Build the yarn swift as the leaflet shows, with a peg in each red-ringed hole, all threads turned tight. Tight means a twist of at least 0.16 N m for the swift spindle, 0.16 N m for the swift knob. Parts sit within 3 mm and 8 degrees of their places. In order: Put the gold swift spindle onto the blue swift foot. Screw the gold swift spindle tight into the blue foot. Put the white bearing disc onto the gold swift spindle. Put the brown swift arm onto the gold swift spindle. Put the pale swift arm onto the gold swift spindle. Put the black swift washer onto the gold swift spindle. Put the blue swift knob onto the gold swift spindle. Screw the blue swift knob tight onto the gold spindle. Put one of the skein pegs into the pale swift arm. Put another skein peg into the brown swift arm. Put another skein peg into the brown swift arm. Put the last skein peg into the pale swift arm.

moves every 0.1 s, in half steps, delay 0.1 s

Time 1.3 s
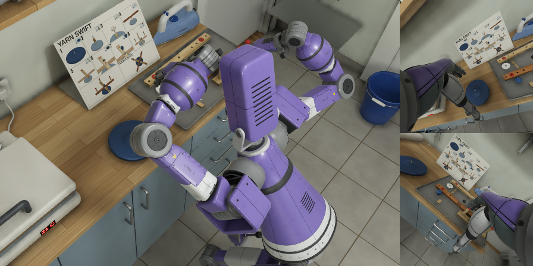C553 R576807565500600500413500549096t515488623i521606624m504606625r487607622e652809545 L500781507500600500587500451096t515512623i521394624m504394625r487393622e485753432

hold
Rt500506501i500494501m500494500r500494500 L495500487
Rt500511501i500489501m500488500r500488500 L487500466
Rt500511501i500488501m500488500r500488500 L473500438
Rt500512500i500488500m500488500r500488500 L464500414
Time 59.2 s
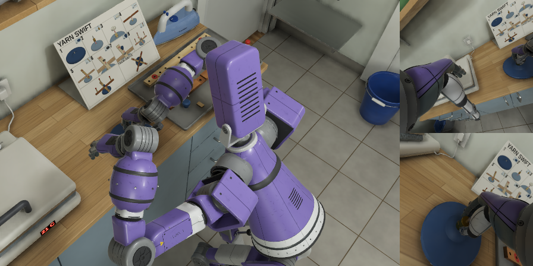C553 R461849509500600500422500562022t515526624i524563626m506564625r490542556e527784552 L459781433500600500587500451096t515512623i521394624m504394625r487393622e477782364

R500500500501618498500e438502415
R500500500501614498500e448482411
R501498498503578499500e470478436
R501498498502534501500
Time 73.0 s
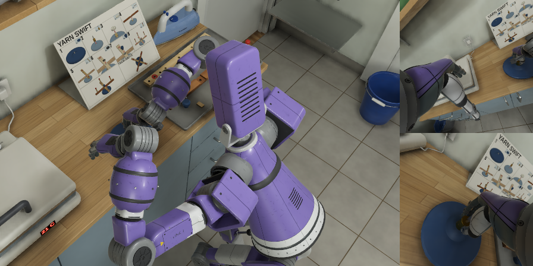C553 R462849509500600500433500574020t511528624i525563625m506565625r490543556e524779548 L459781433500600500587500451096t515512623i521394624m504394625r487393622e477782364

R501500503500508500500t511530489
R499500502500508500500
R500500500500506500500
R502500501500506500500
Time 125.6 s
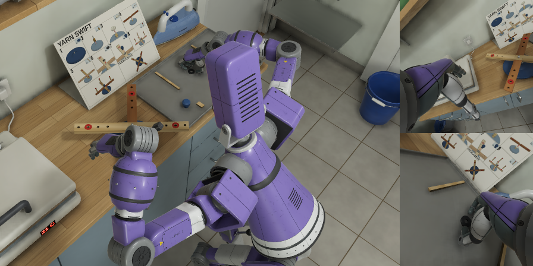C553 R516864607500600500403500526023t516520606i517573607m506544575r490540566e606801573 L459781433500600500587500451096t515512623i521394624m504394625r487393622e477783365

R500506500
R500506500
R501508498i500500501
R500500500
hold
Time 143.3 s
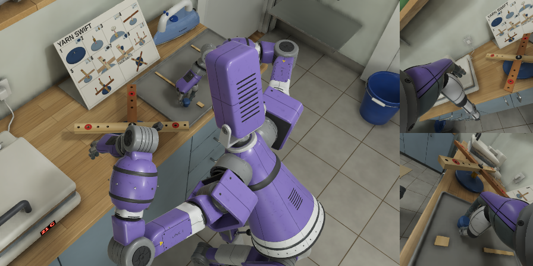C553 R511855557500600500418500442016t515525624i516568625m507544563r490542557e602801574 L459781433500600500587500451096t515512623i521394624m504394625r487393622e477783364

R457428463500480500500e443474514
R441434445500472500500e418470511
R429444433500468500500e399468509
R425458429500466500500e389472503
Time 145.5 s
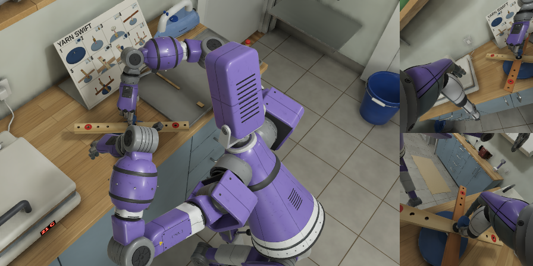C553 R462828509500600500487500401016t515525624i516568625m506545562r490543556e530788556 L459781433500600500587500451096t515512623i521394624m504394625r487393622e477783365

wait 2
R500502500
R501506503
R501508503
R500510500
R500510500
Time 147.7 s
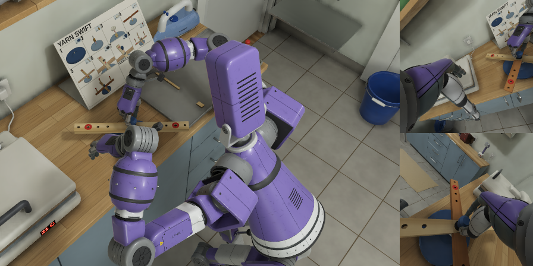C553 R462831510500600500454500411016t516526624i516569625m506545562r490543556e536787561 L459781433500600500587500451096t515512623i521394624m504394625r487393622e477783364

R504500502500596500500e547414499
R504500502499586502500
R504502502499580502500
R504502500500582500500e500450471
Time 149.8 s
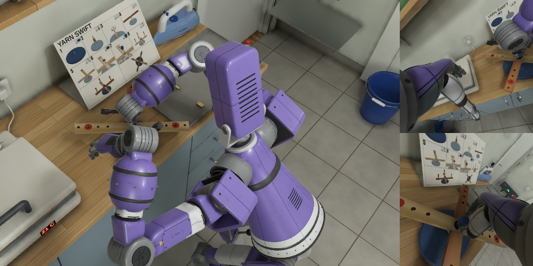C553 R462831509500600500509500600016t517526624i516569625m506545562r490543556e518766528 L459781433500600500587500451096t515512623i521394624m504394625r487393622e477783365

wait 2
R500500500500500500500
hold
Rt499516496
hold
Rt499511497i501488497
R503500499500496500500t500503499i500496499
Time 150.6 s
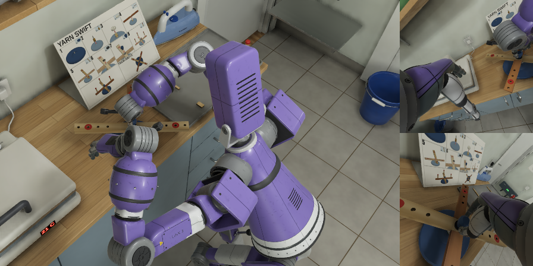C553 R462831509500600501510499599016t516526624i516569625m506545562r490543556e517766528 L459781433500600500587500451096t515512623i521394624m504394625r487393622e477783365

R503502499500490500500t500499500i500501500
R503502499498482499500t500499500i500501500
R502500501498466499500t499498500i500502500
R499500502500432500500t500498500
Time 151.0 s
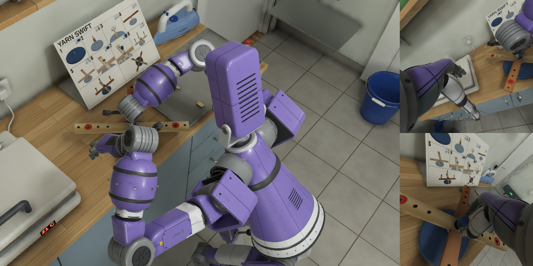C553 R463832509500600500501500600019t517524624i516571625m506545562r490543556e518766529 L459781433500600500587500451096t515512623i521394624m504394625r487393622e477783365

R499500502500402500500e543504574
R501500503500386500500m500500501
R499500502497384501500t500499500
R500500500497384501500r500500501e569524586
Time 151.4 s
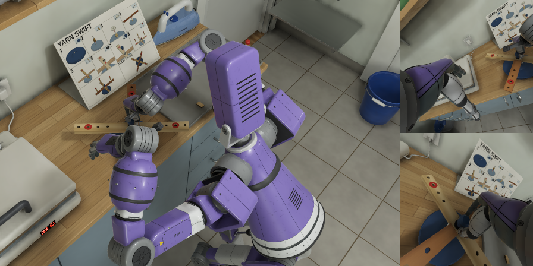C553 R462832510500600501436500576021t517522624i516572625m506545563r490543556e526767543 L459781433500600500587500451096t515512623i521394624m504394625r487393622e477783364

R500500500498386499500
R500500500499388502500
R497500501497396501500e547542552
R497500501497402501500
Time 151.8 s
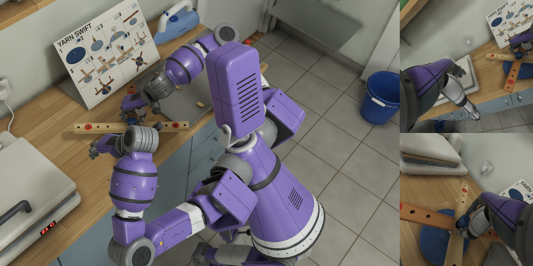C553 R462832509500600501400500506022t517522624i515573625m506545563r490543557e540773559 L459781433500600500587500451096t515512623i521394624m504394625r487393622e477783364

R497498501497408501500i501498500
R497500501498408499500
R497500501498404499500i500499500e476586509
R498502499498400499500
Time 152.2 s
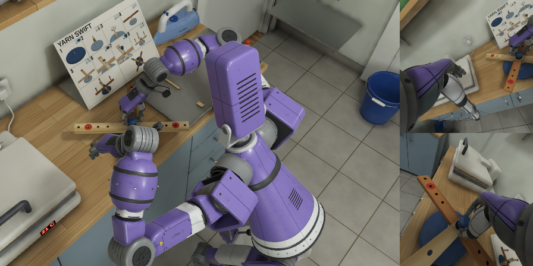C553 R462831509500600501419501442022t517522624i516572625m506545563r490543557e543783565 L459781433500600500587500451096t515512623i521394624m504394625r487393622e477783364

R500504500498394499500m500499502r500499502
R498500499500386500500m500499503
R500500500500382500500r500499502e420514433
R501500498500386500500t499499500i500501500m500500503r500499502
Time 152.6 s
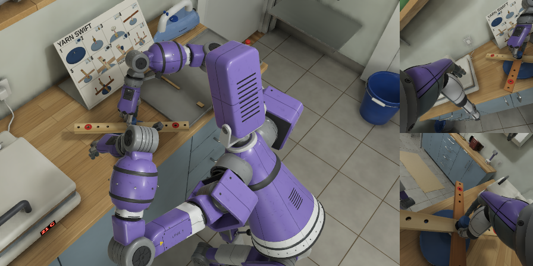C553 R462831510500600500483500401021t517522624i516572625m506544566r490542558e532796560 L459781433500600500587500451096t515512623i521394624m504394625r487393622e477783364

R501500498500424500500m500500503r500499503
Rm500500504r500499504
Rm500500504r500499504
R500500500503500499500t499500500i499500500m500500504r500500503
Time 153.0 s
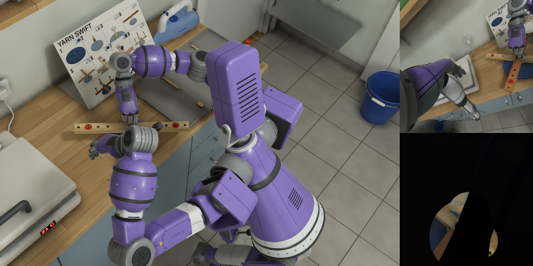C553 R462832509500600499527499404022t516521624i516573625m506544569r490541562e521797549 L459782433500600500587500451096t515512623i521394624m504394625r487393622e477783364

Rm500500503r500500502
Rr500500502
Rt500501500i500498500m500500501
R499500502500502500500t500504500i500495500m500500501
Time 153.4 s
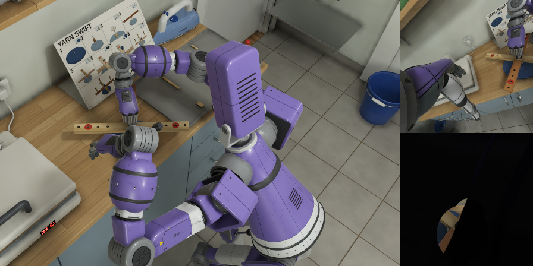C553 R462832509500600500527500404022t515521624i515573625m506544573r490540565e521796548 L459781433500600500587500451096t515512623i521394624m504394625r487393622e477783364

R499500502500504500500
R500500500500506500500t500504500i500495500
R500500500500506500500t500501500i500497500
R500500500500510500500t500508499i501491498m500500498r500500498
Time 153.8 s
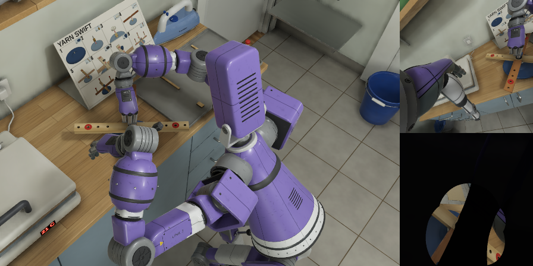C553 R462831509500600500524500403018t515523624i515569626m507543574r490540566e521796549 L459781433500600500587500451096t515512623i521394624m504394625r487393622e477783364

R500500500500520500500t501515497i502485496m500500497r500500497
R500500500500554500500t502517496i503484495m500500497r500500497e544496544
R500500500502590501500t502518495i502483495m500500497r500500497
R499500502500610500500m500500497r500500497
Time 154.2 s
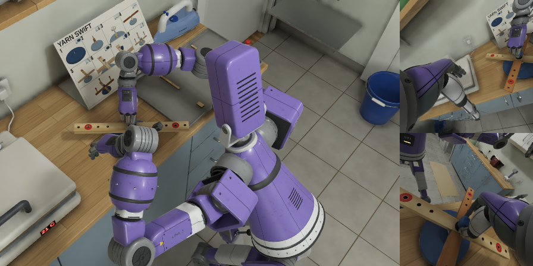C553 R462832509501600501496501400016t515524624i516568625m507544571r490540563e525796553 L459781433500600500587500451096t515512623i521394624m504394625r487393622e477783364

R499500502499614502500m500500497r500500497e576472556
R497500501499608502500m500500497r500500497e564448538
R497500501499602502500e548438520
R497500501499596502500t502517496m500500497r500501498
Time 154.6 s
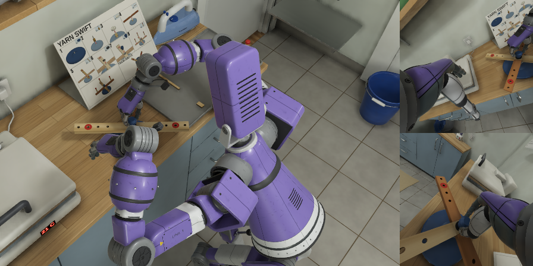C553 R462832509501600501427501432016t515525624i515568625m507544567r490540559e540790564 L459781433500600500587500451096t515512623i521394624m504394625r487393622e477783364

R499500502499594502500
R499500502500596500500e489462482
R497500501500602500500m500501498r500501499e466484474
R497500503500610500500
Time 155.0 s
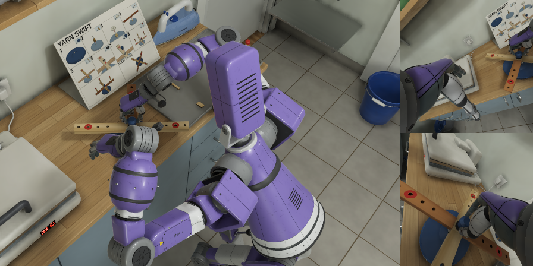C553 R462832509501600500400501494016t516525624i515568625m507544564r490541557e542780563 L459781433500600500587500451096t515512623i521394624m504394625r487393622e477783365

R497500503499616502500
R497500501502616501500r500501499e432470428
R499500502502618501500e431466414
R499500502500620500500e434474409
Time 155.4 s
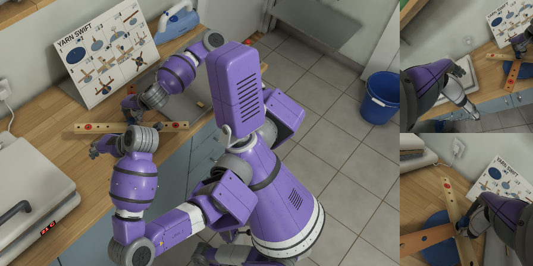C553 R461832509500600500428500570017t515524624i515567625m507545563r490543556e530776552 L459781433500600500587500451096t515512623i521394624m504394625r487393622e477783365

R499500502501618498500e440492414
R499502502501616498500e449486409
R500500500501578498500e471482434
R500500500500536500500
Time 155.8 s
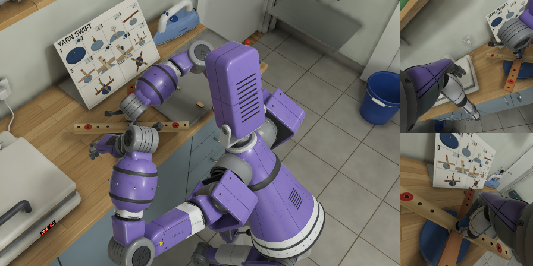C553 R461832510500600500493500600017t515524624i515567625m507545563r490543556e518772534 L459781433500600500587500451096t515512623i521394624m504394625r487393622e477783365

R500500500500508500500t503517496i502486496
R500500500t503511498i502491498
Rt502510498i501492498
R500500500500498500500t500504499i500497499
R499500502500496500500t499500500i499500500
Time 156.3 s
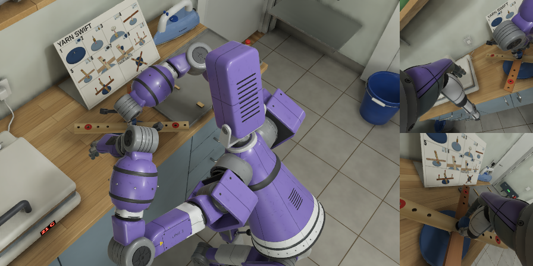C553 R461832510500600500509500600017t515524624i515567625m507545563r490543556e516771530 L459781433500600500587500451096t515512623i521394624m504394625r487393622e477783364

R500500500500488500500t500499500i500501500
R500500500500476500500t500499500i500501500
R498500499500444500500t500498500i500502500
R501500498498410499500t500497500i500502500e543484556
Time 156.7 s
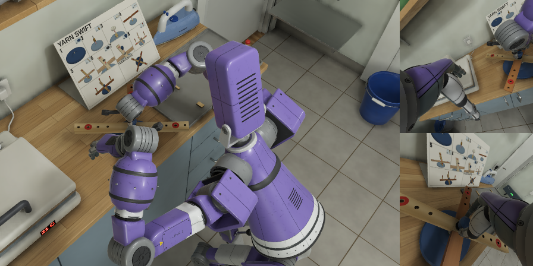C553 R461832510500600500500500600020t515522624i515569625m507545563r490543556e517770532 L459781433500600500587500451096t515512623i521394624m504394625r487393622e477783364

R503500499498390499500i500502500
R503500499500382500500t500499500i500502500m500499505r500498504e567500585
R501500498499384502500t500501500m500500506r500497506
R502500496497382501500m500500506r500498507e572526583
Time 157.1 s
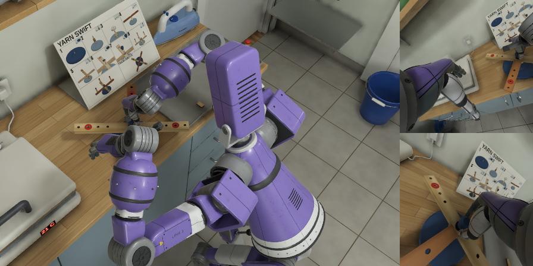C553 R461832509500600500433500575024t514519624i515572625m507544564r490542557e528769546 L459781433500600500587500451096t515512623i521394624m504394625r487393622e477783365

R503500499498386499500m500500506r500500506
R502500501498390499500r500500504
R502500501497398501500i500501500m499499503e539544544
R499500502497402501500m499500502
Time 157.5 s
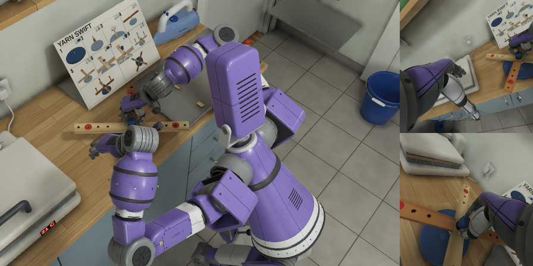C553 R462832509501600501400501502023t515520624i515573625m507544572r490540565e540775560 L459781433500600500587500451096t515512623i521394624m504394625r487393622e477783365

R499500502497404501500
R499502502498404499500e480586511
R499502502498400499500
R499502502498396499500
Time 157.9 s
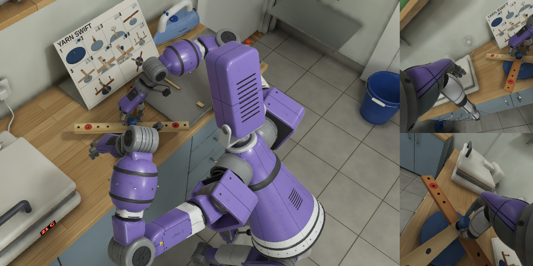C553 R462831509500600501423501436023t515520624i515574625m506544574r490540566e542788565 L459781433500600500587500451096t515512623i521394624m504394625r487393622e477783365

R497500501498388499500i500499500
R498500499498384499500e418520434
R499500497500386500500
R501500498500422500500
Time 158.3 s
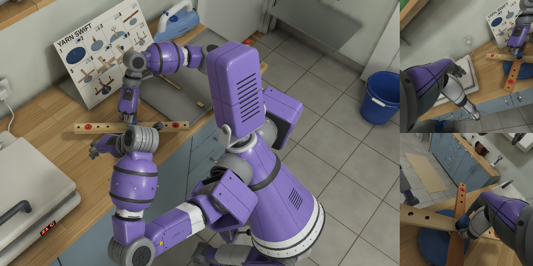C553 R462832510500600500491500400023t515520624i515573625m506544574r490540566e528797556 L459781433500600500587500451096t515512623i521394624m504394625r487393622e477783365

R501500498501464498500
hold
hold
R500502500503504499500t500502500i500498500
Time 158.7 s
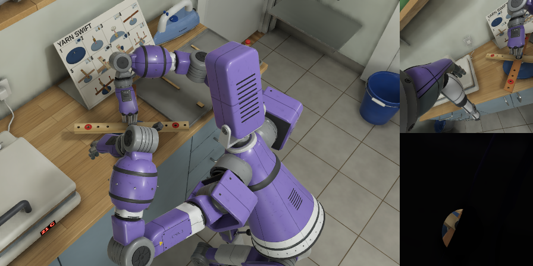C553 R462832509500600499527499404023t515520624i515573625m506544574r490540566e521797548 L459781433500600500587500451096t515512623i521394624m504394625r487393622e477783365

Rt500505500i500495500
R500500500500506500500t500505500i500495500
R500500500500506500500t500505500i500495500
R500500500500512500500t500503499e507492510
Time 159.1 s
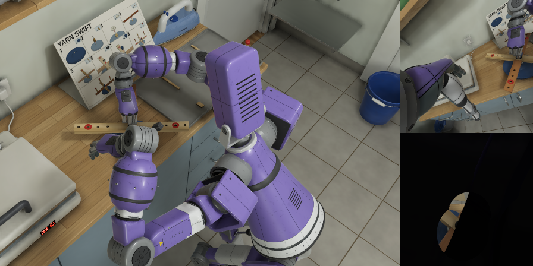C553 R462832509500600500524500403018t515523625i515570626m506544574r490540566e521797549 L459781433500600500587500451096t515512623i521394624m504394625r487393622e477783365

R500500500500522500500t501509498i501491498m500500498r500500499
R500500500500558500500t502515496i502485496m500500497r500500497
R499500502500594500500t502517495i502483495m500500497
R501500503499612502500t503518495i502483495m500500497r500500497e581482567
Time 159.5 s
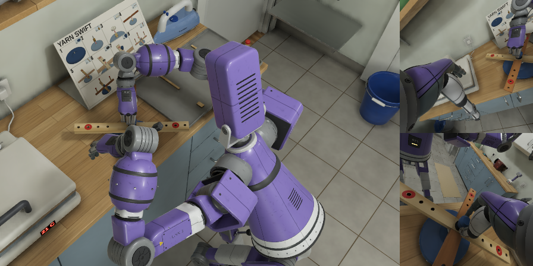C553 R462832509500600500512500401016t514525624i515569625m506544573r490540565e525797554 L459781433500600500587500451096t515512623i521394624m504394625r487393622e477783365

R502498501499612502500m500500497r500500497 Le499498502
R500498500499606502500m500500497e561448534
R500498500497598501500t503517496m500500497r500500497
R500498500499594502500e524436500
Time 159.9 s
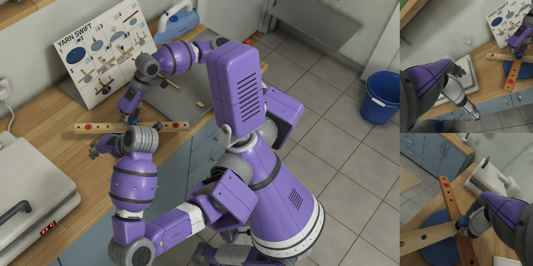C553 R462832509501600501431501427015t514526624i515568625m506544568r490540561e540791565 L459782433500600500587500451096t515512623i521394624m504394625r487393622e477783364

R500500500500594500500m500500497r500501497
R500500500500596500500e486470483
R498500499500602500500m500500497e463492475
R498500499500612500500m500501498r500501499
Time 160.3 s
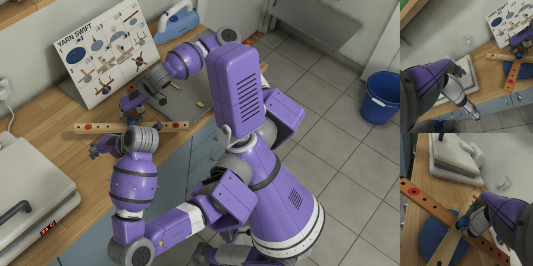C553 R462832509501600500401501487015t514526624i515568625m506544565r490541557e542781563 L459781433500600500587500450096t515512623i521394624m504394625r487393622e477783365

R498500499502616501500
R498500499502620501500e428464421
R498500499503618499500r499501499e428466411
R498500499503620499500
